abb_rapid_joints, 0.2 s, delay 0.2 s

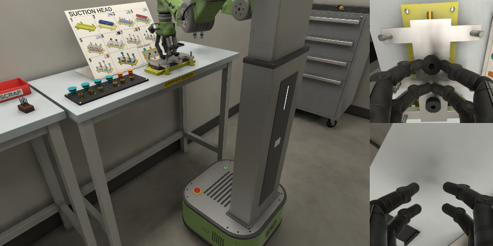R joints 4 -26 72 69 115 154 -19, 444 -224 954, 0 0 -100, -64 77 0, 33, tips 19 -24 147, 18 25 147, -18 24 147, -18 -24 147. L joints -22 -47 85 67 130 135 -32, 372 79 923, 0 0 -100, 100 -6 0, 20, tips 19 18 146, 18 -18 146, -18 -6 142, -18 6 142. Torso joints 764. Base. Camera -509 877 1258, 60 -62 -51, -72 -69 -2
T_ROB_R: MoveAbsJ [4.0,-26.2,72.2,69.4,114.6,154.2,-19.4], vmax, fine, tool0;
T_ROB_R: g_MoveTo 33.2;
T_ROB_R: Set_thumb [18.5,-24.5,146.9];
T_ROB_R: Set_index [18.4,24.8,146.8];
T_ROB_R: Set_middle [-18.4,24.0,146.8];
T_ROB_R: Set_ring [-18.4,-24.0,146.6];
T_ROB_L: MoveAbsJ [-22.3,-46.5,85.2,67.2,129.7,134.7,-31.5], vmax, fine, tool0;
T_ROB_L: g_MoveTo 20.0;
T_ROB_L: Set_thumb [18.6,17.9,145.7];
T_ROB_L: Set_index [18.4,-18.1,146.2];
T_ROB_L: Set_middle [-18.4,-5.6,141.6];
T_ROB_L: Set_ring [-18.4,5.7,141.5];
Set_torso [764.0];
Set_base [0.0,0.0,0.0];

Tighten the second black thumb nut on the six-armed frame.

T_ROB_R: MoveAbsJ [4.0,-26.2,72.6,69.2,114.4,154.5,-19.6], vmax, fine, tool0;
T_ROB_R: g_MoveTo 33.1;
T_ROB_R: Set_index [18.4,24.7,146.9];
T_ROB_R: Set_middle [-18.4,23.9,146.8];
T_ROB_R: Set_ring [-18.4,-24.3,146.7];
T_ROB_L: MoveAbsJ [-21.7,-51.2,85.8,71.5,129.6,134.6,-87.2], vmax, fine, tool0;
T_ROB_L: g_MoveTo 5.0;
T_ROB_L: Set_thumb [18.5,1.4,138.8];
T_ROB_L: Set_index [18.4,6.8,135.1];
T_ROB_L: Set_middle [-18.4,4.2,136.2];
T_ROB_L: Set_ring [-18.4,-4.7,136.5];
Set_torso [762.6];
Set_base [-0.2,0.2,0.0];
